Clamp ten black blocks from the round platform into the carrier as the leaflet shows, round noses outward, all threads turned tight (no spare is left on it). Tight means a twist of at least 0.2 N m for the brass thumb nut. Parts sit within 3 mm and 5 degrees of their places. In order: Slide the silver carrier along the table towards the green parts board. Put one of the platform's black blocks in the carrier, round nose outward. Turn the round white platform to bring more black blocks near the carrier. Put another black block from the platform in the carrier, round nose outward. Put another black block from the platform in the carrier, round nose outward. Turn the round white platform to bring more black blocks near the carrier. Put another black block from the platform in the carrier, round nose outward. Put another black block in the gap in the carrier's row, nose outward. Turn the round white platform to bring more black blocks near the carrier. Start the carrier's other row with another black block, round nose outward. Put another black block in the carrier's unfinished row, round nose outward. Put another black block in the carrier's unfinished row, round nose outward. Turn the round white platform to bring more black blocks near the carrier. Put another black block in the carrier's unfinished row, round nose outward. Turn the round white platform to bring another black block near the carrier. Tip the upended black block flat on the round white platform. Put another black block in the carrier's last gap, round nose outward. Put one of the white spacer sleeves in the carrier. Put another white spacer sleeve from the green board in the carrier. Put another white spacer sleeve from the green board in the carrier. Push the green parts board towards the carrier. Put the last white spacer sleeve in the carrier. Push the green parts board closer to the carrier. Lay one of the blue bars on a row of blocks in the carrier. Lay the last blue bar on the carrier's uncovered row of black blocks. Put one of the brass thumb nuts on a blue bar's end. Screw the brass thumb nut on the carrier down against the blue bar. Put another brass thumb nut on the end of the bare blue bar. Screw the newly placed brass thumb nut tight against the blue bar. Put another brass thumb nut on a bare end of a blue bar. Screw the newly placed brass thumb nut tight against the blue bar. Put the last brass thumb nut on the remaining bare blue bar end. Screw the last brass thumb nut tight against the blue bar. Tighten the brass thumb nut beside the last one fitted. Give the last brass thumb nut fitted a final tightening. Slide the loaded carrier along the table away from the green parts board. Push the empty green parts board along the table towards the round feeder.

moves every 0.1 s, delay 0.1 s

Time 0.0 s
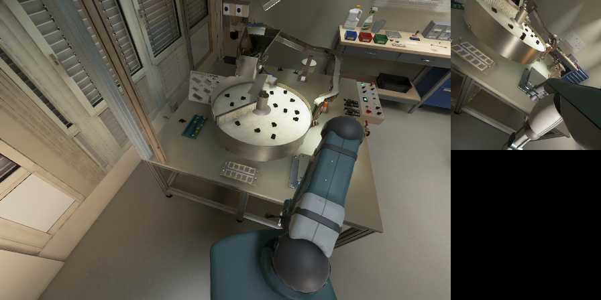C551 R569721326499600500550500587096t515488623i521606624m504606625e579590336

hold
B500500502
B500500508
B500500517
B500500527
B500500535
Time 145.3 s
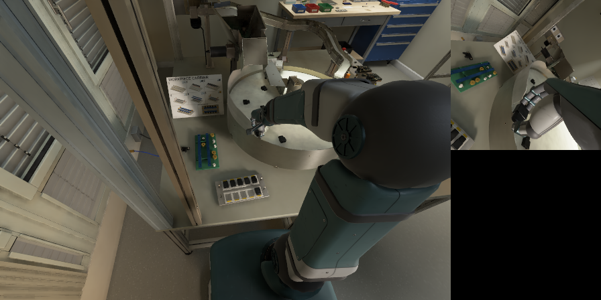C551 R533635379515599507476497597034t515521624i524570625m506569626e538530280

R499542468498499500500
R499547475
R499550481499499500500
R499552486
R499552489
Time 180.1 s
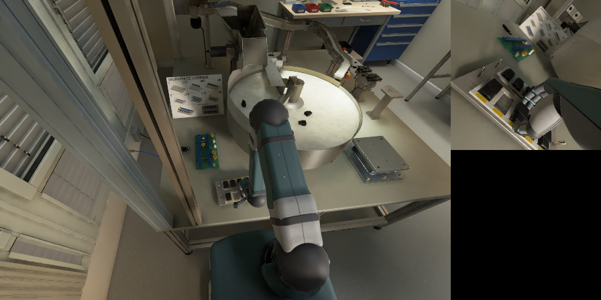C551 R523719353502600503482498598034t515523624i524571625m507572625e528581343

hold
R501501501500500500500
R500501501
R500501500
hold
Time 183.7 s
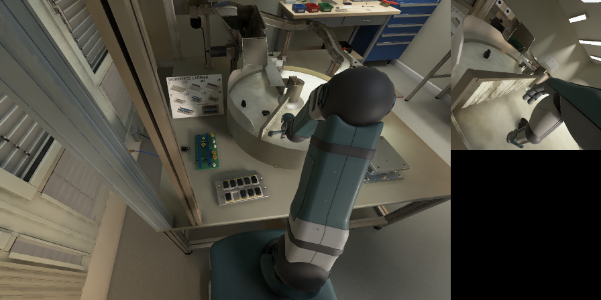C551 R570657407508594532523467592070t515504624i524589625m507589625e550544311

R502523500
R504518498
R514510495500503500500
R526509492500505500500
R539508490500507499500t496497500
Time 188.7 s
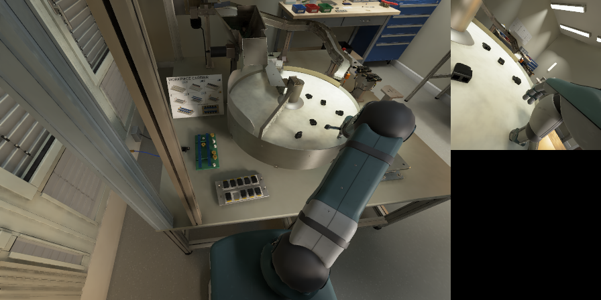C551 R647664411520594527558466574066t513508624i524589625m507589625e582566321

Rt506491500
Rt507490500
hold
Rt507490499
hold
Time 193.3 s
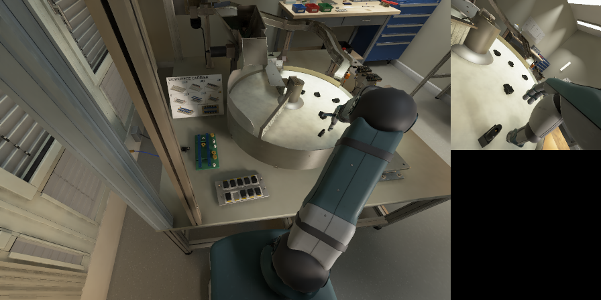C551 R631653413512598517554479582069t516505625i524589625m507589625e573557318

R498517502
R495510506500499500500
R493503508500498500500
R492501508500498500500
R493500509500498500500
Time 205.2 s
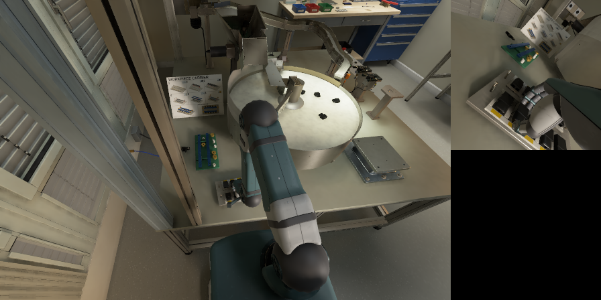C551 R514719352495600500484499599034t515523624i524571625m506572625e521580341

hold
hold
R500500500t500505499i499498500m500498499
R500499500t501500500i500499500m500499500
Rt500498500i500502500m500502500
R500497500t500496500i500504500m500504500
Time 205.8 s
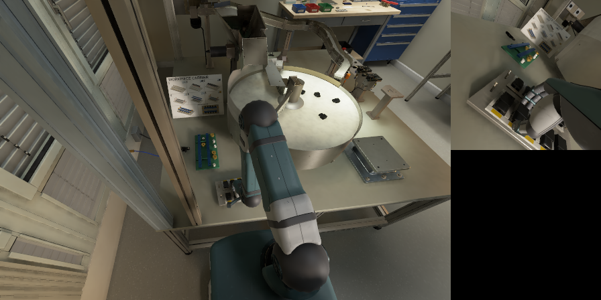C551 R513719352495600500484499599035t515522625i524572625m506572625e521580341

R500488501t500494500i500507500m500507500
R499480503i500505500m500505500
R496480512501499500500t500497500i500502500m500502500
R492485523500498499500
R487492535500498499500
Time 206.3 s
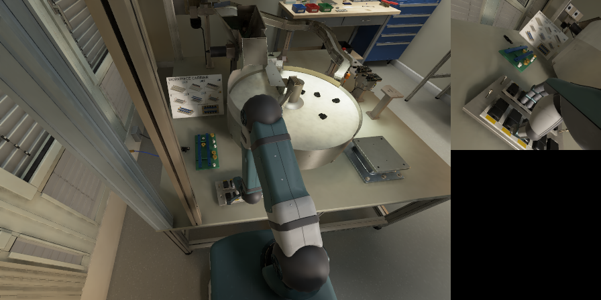C551 R513713354495600500483499599047t516516625i524578625m507578625e521573338

R484497544500498499500
R483500548500498499500
R482500550500498499500
R482500550500498499500
R482501550501498499500
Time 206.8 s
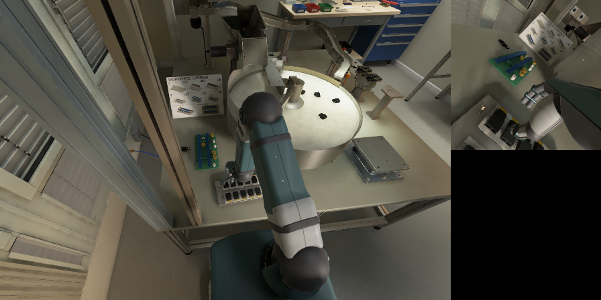C551 R505711376497600499479500598047t516516625i524578625m507578625e520571336

R482502550501498499500
R482502550501498499500
R482502550
R482502550501498500500
R482502550501498499500
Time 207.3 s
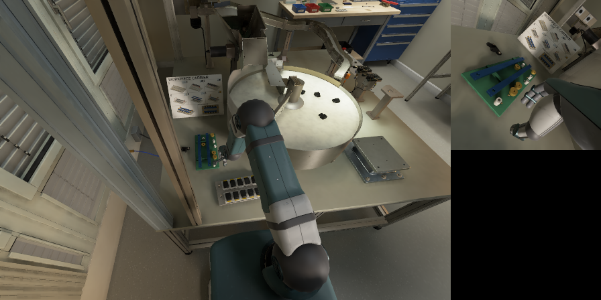C551 R496712403498600499475500597047t516516625i524578625m507578625e518580340

R483502550
R483502548501499500500
R483502546501498499500
R487502537
R491502526
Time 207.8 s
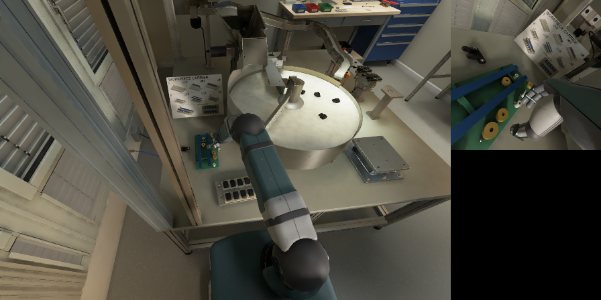C551 R487713429500600499472501596047t516516625i524578625m507578625e515596345

R496501513
hold
R500500500
hold
R500501500t500506500i500494500m500494500
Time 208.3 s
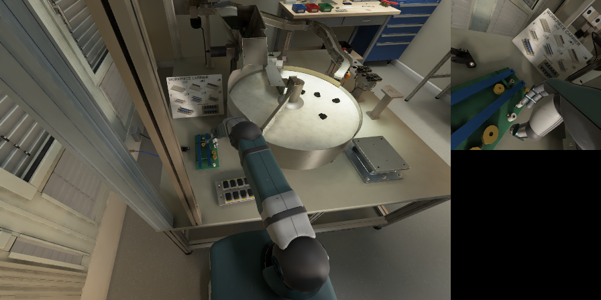C551 R484714436500600500472500596047t516516625i524578625m507578625e515603346

R499509499i500490500m500490500
R499516499t500506500i500495500m500495500
R499518499t499505500i500495500m500495500
R500515500t499504500
R500509500
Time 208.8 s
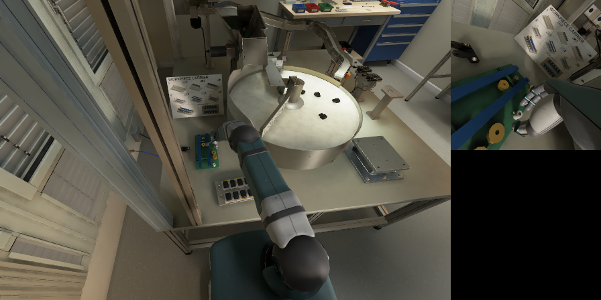C551 R484720436500600500472500596032t515523625i524569625m507570625e514608346

Rt500502500
hold
hold
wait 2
Rt500506500i500495500m500495500
hold
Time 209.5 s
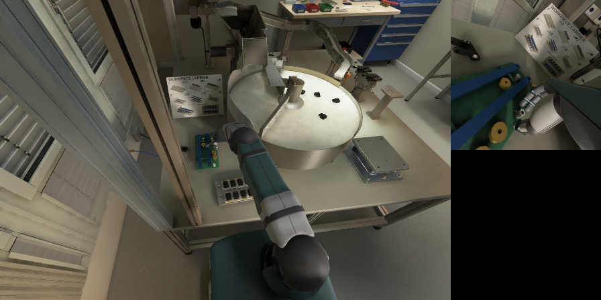C551 R484721436500600500472500596027t515525625i524568625m506568625e514610347

Rt500506500i500495500m500495500
Rt500506500i500495500m500495500
Rt500505500i500495500m500495500
Rt500505500i500495500m500495500
Rt500506500i500495500m500495500
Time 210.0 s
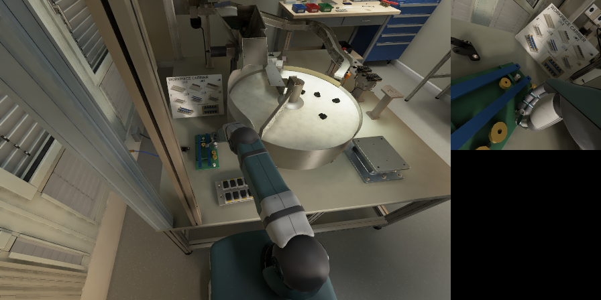C551 R484721436500600500472500596010t515534625i524560625m506560625e514610347

Rt500501500i500499500m500495500
Rm500494500
Rt501506498i499497499m500499499
Rt501511497i499494499m500498498
hold
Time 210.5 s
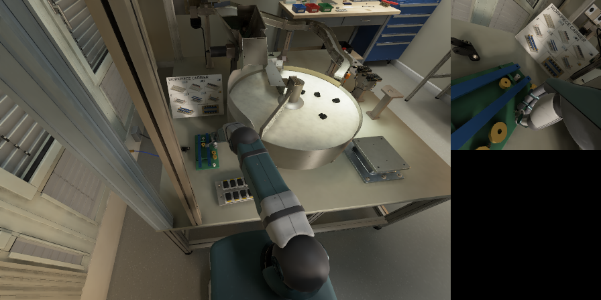C551 R484721436500600500472500596007t515535625i524558626m507556626e514610347

Rt500510497i499494498m499497498
Rt501510497
R500495500
R500486500t501510497m500496499
R500480500i498494498
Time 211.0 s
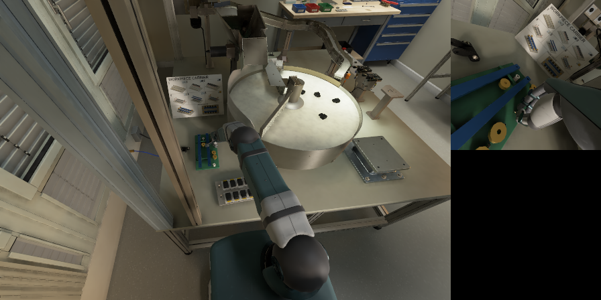C551 R484720436500600500472500596004t515537625i524558626m506556625e514609346

R500480500t501510497
R500485500t501511497m500496498
R500492500
Ri499493498
Rt501511496
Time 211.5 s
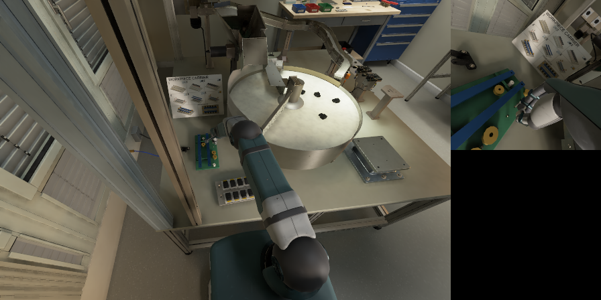C551 R484713436500600500472500596004t515538625i524558626m506556625e515602346

hold
R501499494t501512496
R502498482500499500500i498492497
R504495468m500495497
R506494456
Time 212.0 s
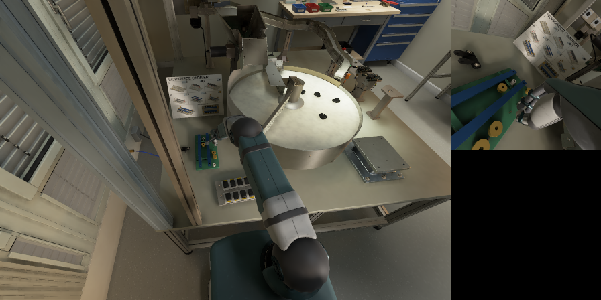C551 R485712431500600500471500596004t515538624i525557626m506556625e514598345

R507493448500499501500t502512496
R507493445m500495498
R507493445500498500500
R507493446
R507493445499498500500
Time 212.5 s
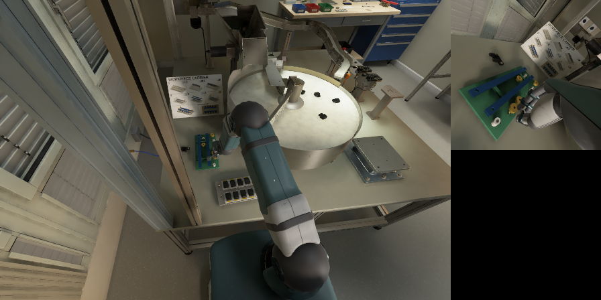C551 R488708404499600502469498595004t515538625i525557626m506556625e514579339

R507493445499498500500
R507494445500498500500
R506494445500498500500
R506493445499497500500
R506493446499497500500
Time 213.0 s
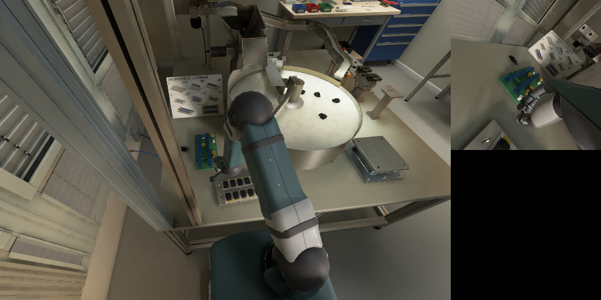C551 R491704375498600502465497594004t515538625i525557626m507556625e513567331

R506494448500497501500
R505495452500497501500
R504500463499497500500
R502508477
R501511489499499500500
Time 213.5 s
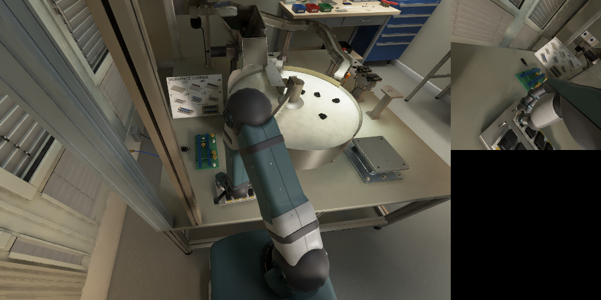C551 R494702351497600502460497592004t515538625i525557626m507556625e510562327

R500506496
hold
hold
hold
R499502500
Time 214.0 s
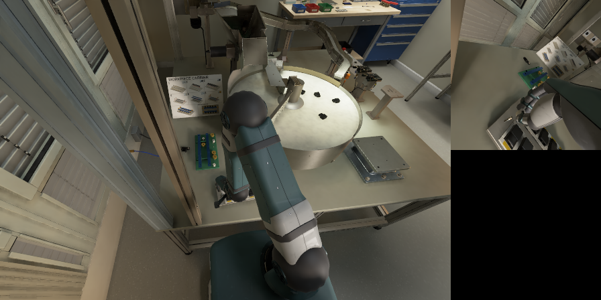C551 R494705349497600501460498591004t515538625i525557626m507556625e509565328

R499504500501499500500
R499505500
R499506500
R500506500
R500506500
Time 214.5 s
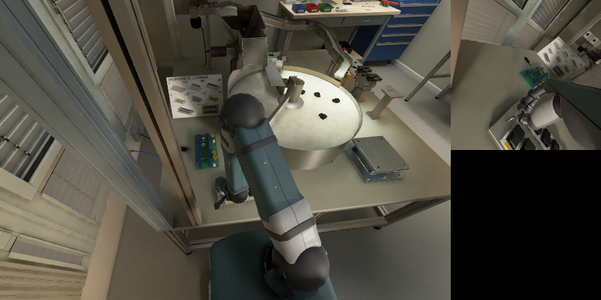C551 R494707349497600502459497591004t515538625i525557626m507556625e508567329

R500506500
R500506500
R500505500
R500505500
R500506500
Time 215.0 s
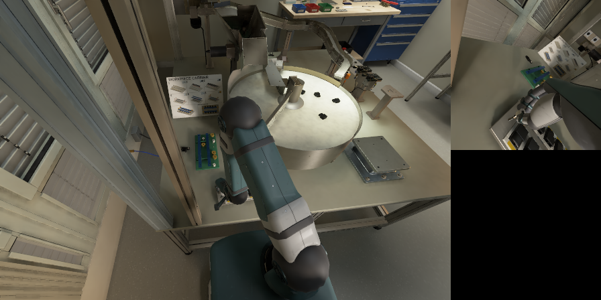C551 R494710349497600502459497591004t515538625i525557626m507556625e507570331

R500506500
R500506500
R501506500
R501506500
R500505500
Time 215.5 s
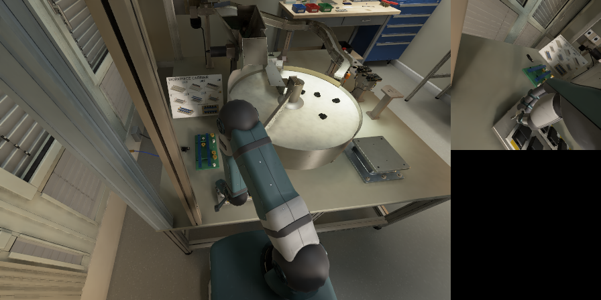C551 R494713349497600502459497591004t515538625i525557626m507556625e506574333

R500505500
R500506500
R500506500
R500506500
R500506500
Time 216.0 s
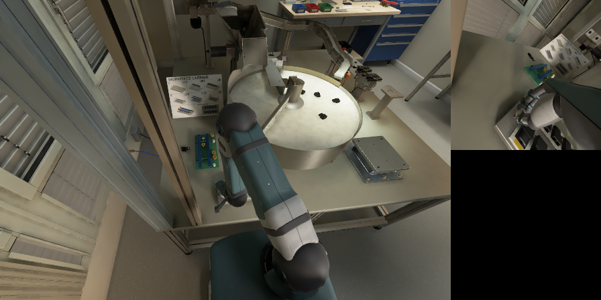C551 R494716349497600502459497591004t515538625i525557626m507556625e506577334

R500506500
R500505500
R500505500
R500506500
R501505500i498491497
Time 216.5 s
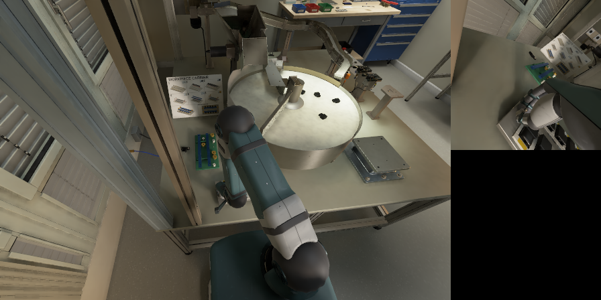C551 R494719349497600502459497591004t515538625i525557626m507556625e505580336

hold
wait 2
R500500499t501506498i498496498m500498499
Rt500501500i500501500m500500501
R500499500t500498500i500502500m500502500
R500497500t500496500i500504500m500504500
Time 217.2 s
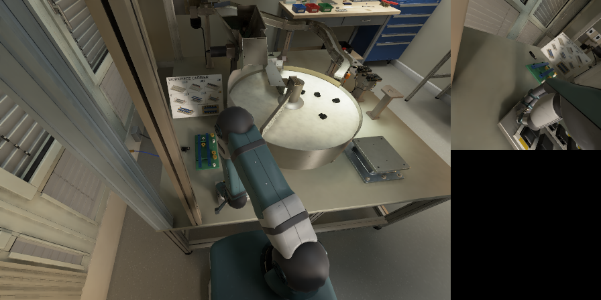C551 R494720349497600502459497591005t515537625i525558626m507556625e505581336

R500488501t500491499i500508499m500510499
R500478503t500491499i499508499
R499472511501499499500t500494500i499504500m500505500
R498470522502499498500t500498500
R496474535503499498500
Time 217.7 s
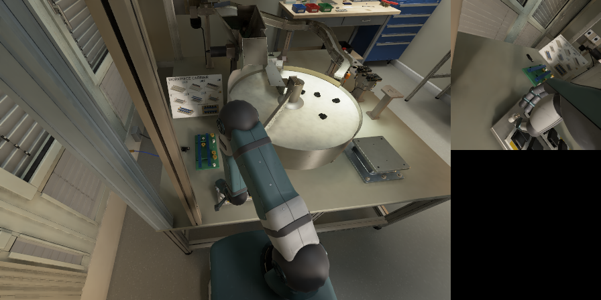C551 R494712351498600503458497591023t515528624i524566625m507566625e507573333

R494480544503499498500
R492487549503499497500
R491492551503499497500
R492496552503499498500
R492498552503499498500
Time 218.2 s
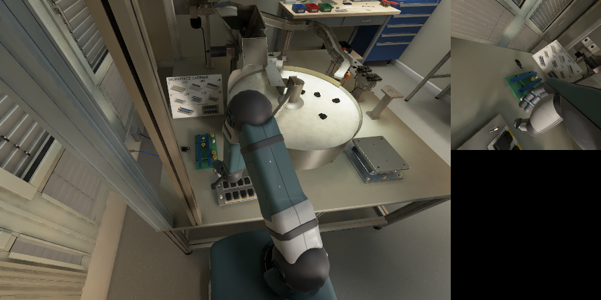C551 R491703374502600508456494590023t515528624i524566625m507565625e512565330

R493500552502499498500
R493501552502499498500
R494503552503500498500
R494504552503499499500
R494506552502499498500
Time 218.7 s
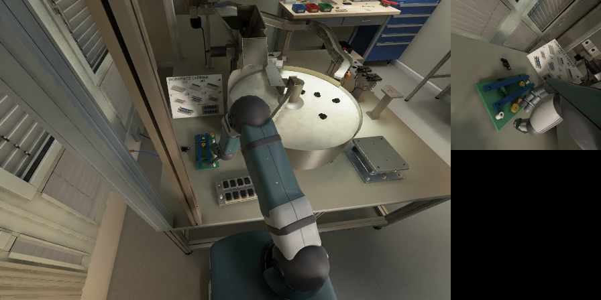C551 R487703402506599511455492589023t515528624i524566625m507565625e513573336

R494508552502499498500
R494510551503500499500
R494511550503500499500
R494513549
R494513547502499499500
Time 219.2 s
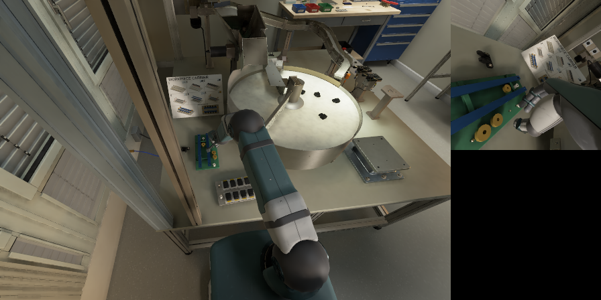C551 R484707430509599514454491588023t515528624i524566625m507565625e514591343

R496510537502499499500
R497507526
R498504513502500500500
hold
R500499501
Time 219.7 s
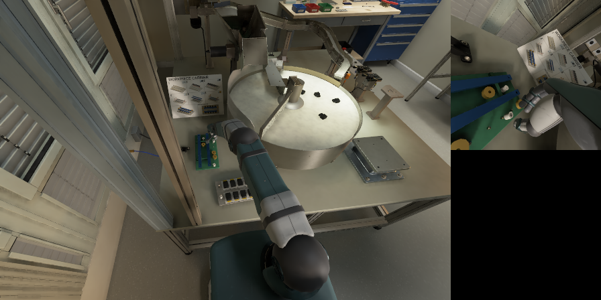C551 R482712446511598516453491588023t515528624i524566625m507565625e514610346

hold
R500502500
R498511500
R496520501
R497523501
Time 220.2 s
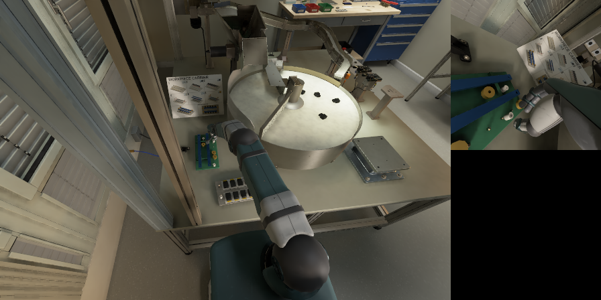C551 R482714447511598517453490588023t515528624i524566625m507565625e514612347

R499519501500500500500
R500510500
hold
R500500500
hold
Rt500505500i500495500m500495500
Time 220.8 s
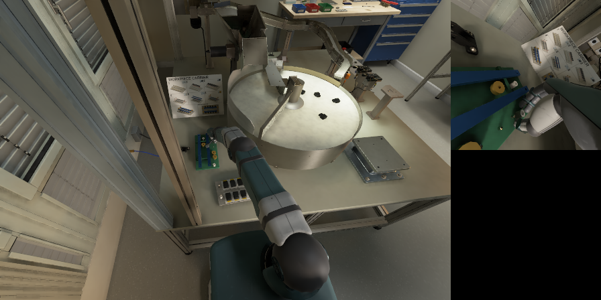C551 R481721447510598517453490588023t515528624i524566625m507565625e514621346

hold
Rt500505500i500494500m500495500
Rt500504500i500494500m500495500
Rt500504500i500494500m500495500
Rt500504500i500494500m500495500
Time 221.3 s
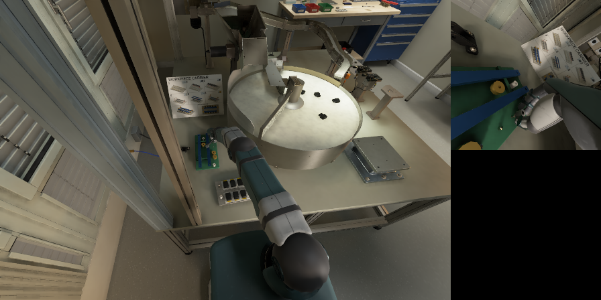C551 R481721447510598517453490587010t515533624i524558626m507559625e514621346

Rt500499500i500499499m500495500
Rt500502499i499498499m500499499
Rt501507497i499496498m500498498
Rt501512497i499495499m499498498
Rt501509498i499496499
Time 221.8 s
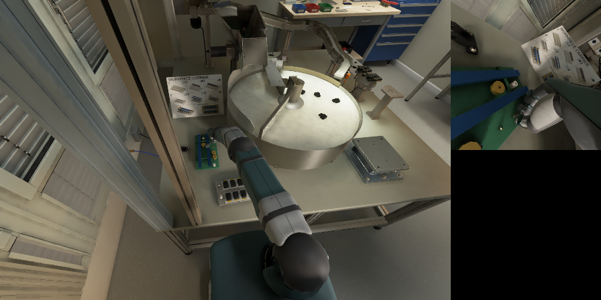C551 R481721447510598517453490588006t515535624i524556625m507556625e514621346

hold
R500498500i499495498m500497499
R500491500
R500483500
R500479500t501508497
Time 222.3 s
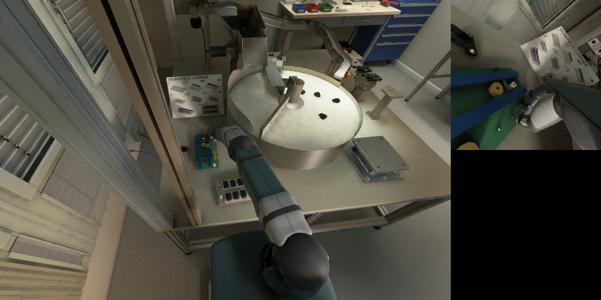C551 R481719447510598517453490587005t515536624i524555625m506556625e514619346

R500481500m500496498
R500488500
Rt500509497
Ri499495498
hold
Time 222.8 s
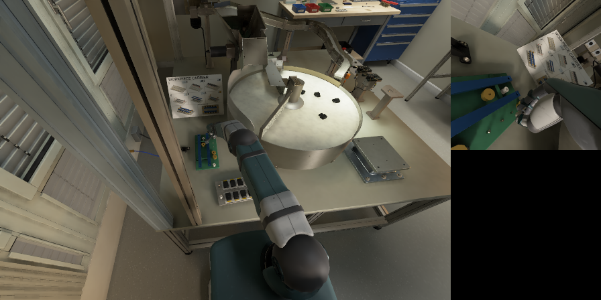C551 R481713447510598517453490587005t515536624i524555625m506556625e514612346

R501500498
R502499489t501510497
R503497477
R505495463499500501500i498495498m500496498
R507494453
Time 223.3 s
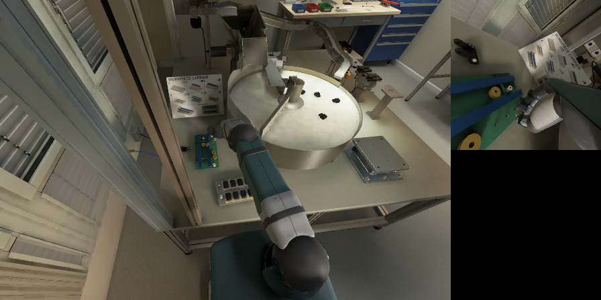C551 R482712440510598517452490587004t515536624i524555625m506556625e513606346

R507493448499500501500
R507493447499500501500
R507494446498500501500
R507495446498500501500
R507494447498500501500
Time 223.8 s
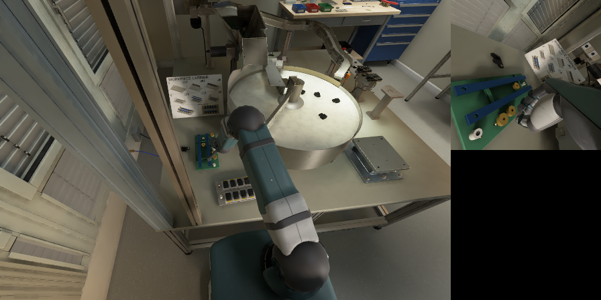C551 R485708413508598516453490587005t515536624i524555625m507556625e513584340

R507494447498499501500
R507494447498499501500
R507494447
R507494447498499501500
R507495448498499501500
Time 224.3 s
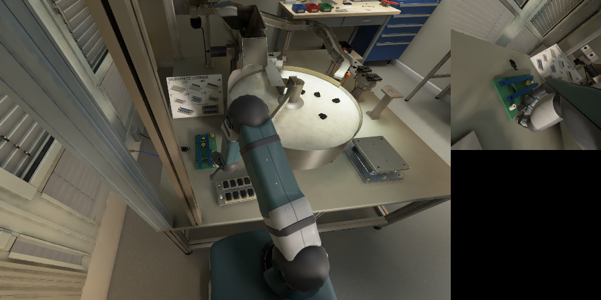C551 R489705385505599514452490587005t515536624i524555625m507556625e512571334

R506496452499498501500
R505497459499498501500
R503504472
R501511484
R500510493
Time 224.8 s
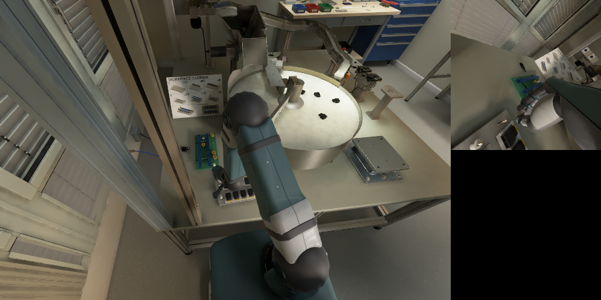C551 R491704364503599513450490586005t515536624i524555625m507556625e510566330

hold
hold
hold
hold
R499502501
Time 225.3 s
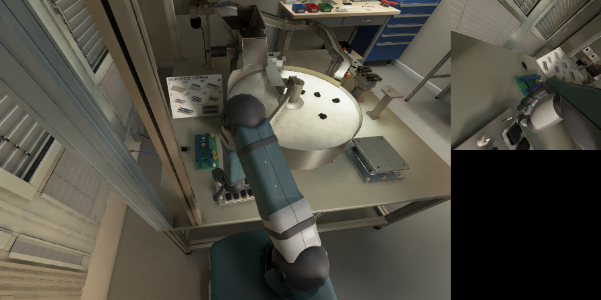C551 R491706363503599513450491586005t515536624i524555625m507556625e509568330

R499505502
R499506501
R499505501
R500505500500500500500
R500506500
